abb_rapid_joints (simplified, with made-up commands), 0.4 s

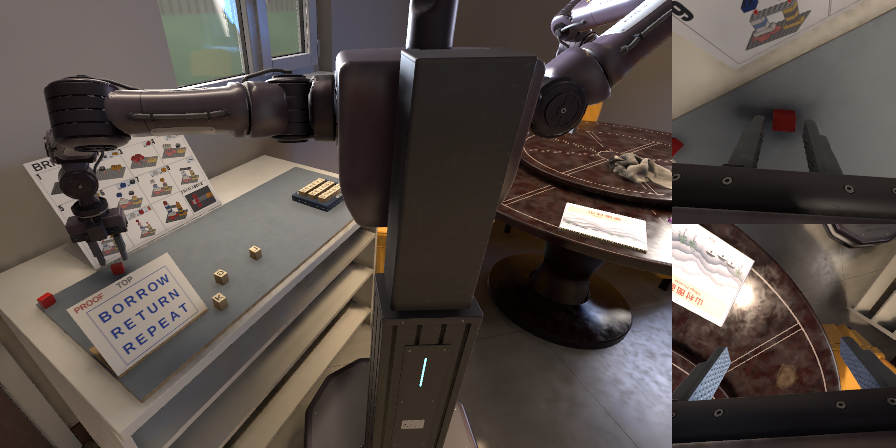R joints -4 130 -3 105 -70 36 112, 398 -465 280, 0 0 -100, 0 100 0, 110. L joints 76 115 -103 77 -66 11 -101, 147 703 57, 0 0 -100, 41 -91 0, 38. Torso joints 687. Base. Camera -552 161 582, 84 -2 -53, -3 -100 -1
T_ROB_R: MoveAbsJ [-4.3,130.1,-3.4,104.8,-69.6,36.2,111.8], v10, fine, tool0;
T_ROB_R: g_MoveTo 110.0;
T_ROB_L: MoveAbsJ [75.9,114.6,-102.6,77.4,-66.3,11.3,-101.3], v10, fine, tool0;
T_ROB_L: g_MoveTo 37.9;
Set_torso [686.8];
Set_base [0.0,0.0,0.0];

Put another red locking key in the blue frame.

T_ROB_L: MoveAbsJ [76.3,113.1,-106.6,76.6,-62.6,11.9,-99.3], v60, fine, tool0;
Set_base [0.1,-0.1,0.0];
